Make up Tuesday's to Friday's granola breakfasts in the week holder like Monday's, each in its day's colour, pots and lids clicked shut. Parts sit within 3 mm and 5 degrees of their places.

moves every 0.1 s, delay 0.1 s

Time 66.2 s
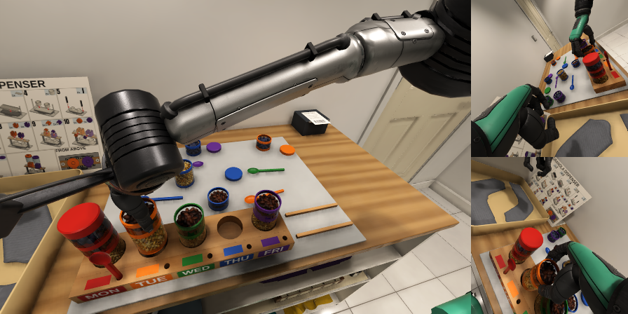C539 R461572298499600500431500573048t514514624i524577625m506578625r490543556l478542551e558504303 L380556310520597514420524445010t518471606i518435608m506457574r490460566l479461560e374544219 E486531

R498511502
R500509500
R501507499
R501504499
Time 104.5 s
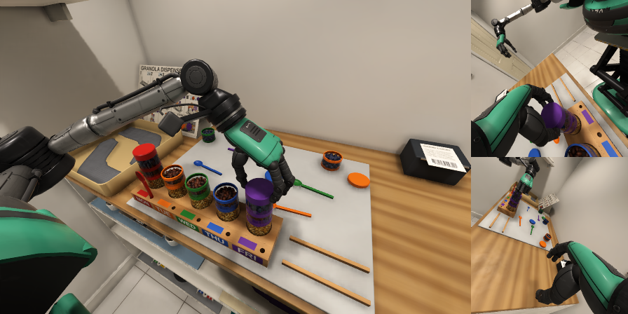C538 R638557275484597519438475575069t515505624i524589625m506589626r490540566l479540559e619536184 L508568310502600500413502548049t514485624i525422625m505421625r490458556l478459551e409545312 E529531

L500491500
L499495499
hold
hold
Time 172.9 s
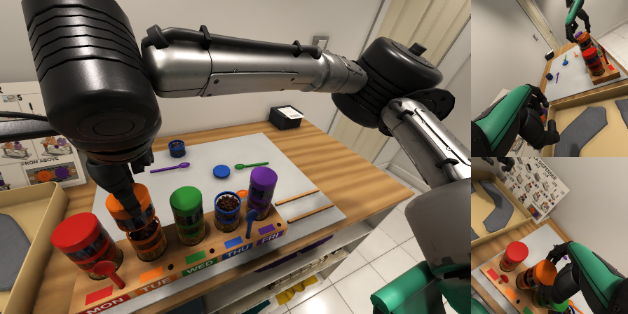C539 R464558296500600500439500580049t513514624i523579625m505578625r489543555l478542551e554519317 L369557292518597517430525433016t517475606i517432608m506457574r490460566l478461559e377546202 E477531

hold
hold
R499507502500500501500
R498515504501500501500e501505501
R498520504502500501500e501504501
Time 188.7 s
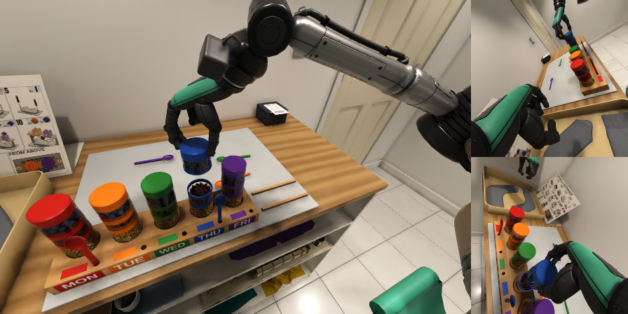C539 R486551322500600500408500539049t515514624i525578625m506578624r489543556l478542551e590528308 L369558292518597516430525433016t517475606i517432608m506457574r490460566l478461559e378546201 E477531

hold
hold
hold
hold
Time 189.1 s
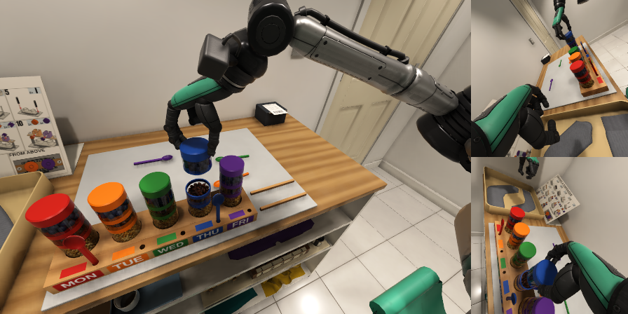C539 R485551322499600500408499539049t515514624i525578625m506578624r489543556l478542551e589528309 L369557292518597517430525433016t517475606i517432608m506457574r490460566l478461559e377546202 E477531

hold
R501507499
R501515499
R500519500
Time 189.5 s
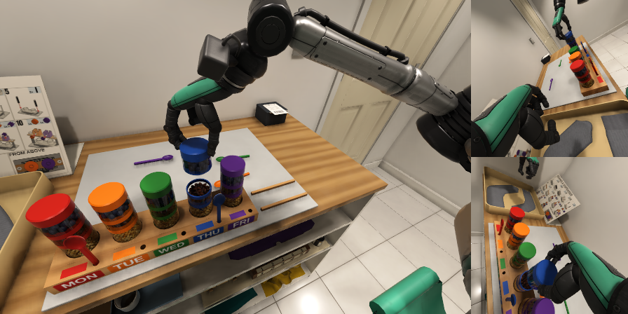C539 R485553322500600500408499539049t515514624i525578625m506578624r489543556l478542551e589529308 L369557292518597517430525433016t517475606i517432608m506457574r490460566l478461559e377546202 E477531

R500515500
R500508500
hold
R500500499
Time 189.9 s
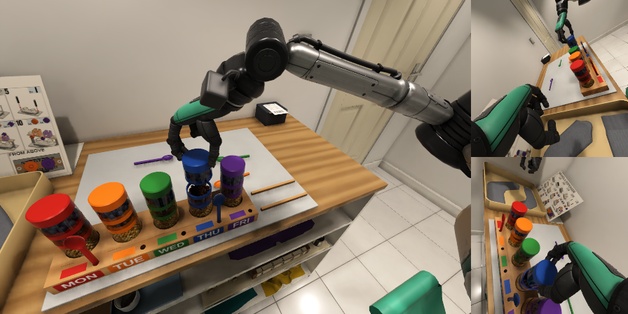C539 R485558322500600500408500539049t515514624i525578625m506578624r489543556l478542551e590530308 L369557292518597517430525433016t517475606i517432608m506457574r490460566l478461559e377546202 E477531

hold
hold
hold
R500506502
R500514503500500502500
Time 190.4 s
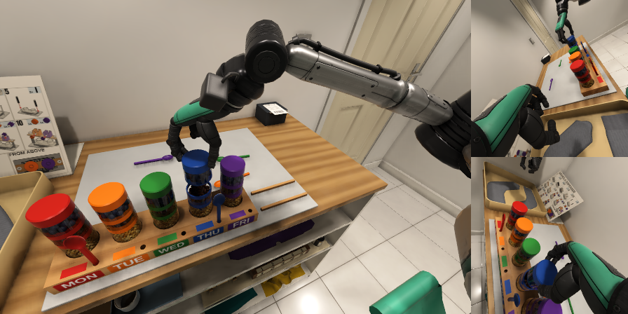C539 R485559322500600500408499539049t515514624i525578625m506578624r489543556l478542551e590531308 L369557292518597517430525433016t517475606i517432608m506457574r490460566l478461559e377546202 E477531

R500520503
R500520502499500502500
R500516501
R500512500
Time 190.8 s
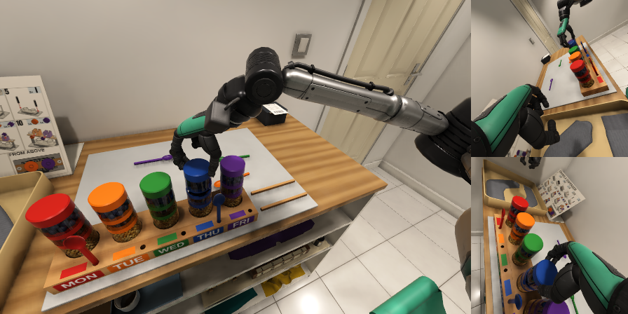C539 R485567323497600499408498539049t515514624i525578625m506578624r489543556l478542551e592534307 L369557292518597517430525433016t517475606i517432608m506457574r490460566l478461559e377546202 E477531

R500510500
R500511499
R501514500
R501518501500500499500
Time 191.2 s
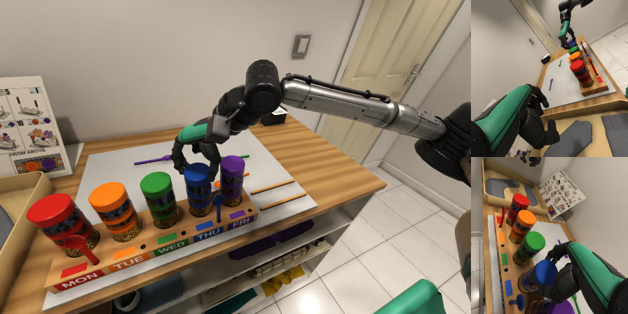C538 R485569323496600501408496539049t515514624i525578625m506578624r489543556l478542551e592536308 L369557292518597517430525433016t517475606i517432608m506457574r490460566l478461559e377546203 E477531

R500518501
R500515501
R501509501
R501501501e500496500
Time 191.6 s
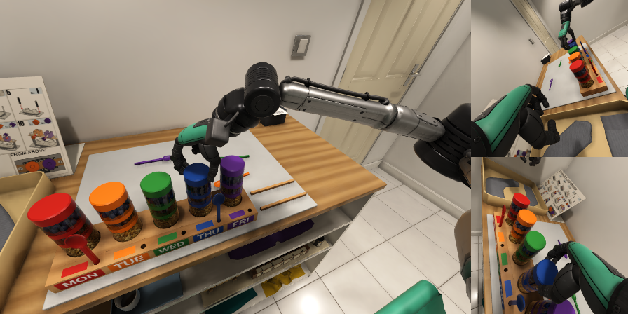C538 R485569323496600501408496539049t515514624i525578625m506578624r489543556l478542551e592536308 L369557292518597517430525433016t517475606i517432608m506457574r490460566l478461559e377546203 E477531

R501496501
R500492501
R501491500
hold
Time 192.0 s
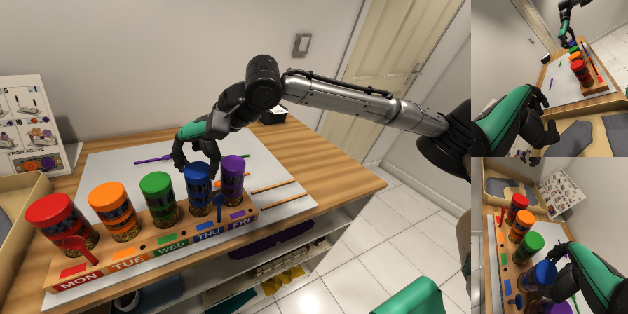C539 R485567323497600500408497539049t515514624i525578625m506578624r489543556l478542551e592534307 L369557292518597517430525433016t517475606i517432608m506457574r490460566l478461559e377546202 E477531

hold
hold
R500502500
R500505499
